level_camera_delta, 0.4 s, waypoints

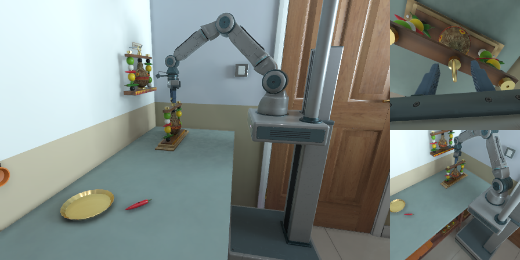R -132 179 1249, 0 100 0, -31 0 95, 50. Base. Camera 434, 0 28 96, 100 -1 0

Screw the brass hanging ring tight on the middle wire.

R500501499500449500500 B500500500
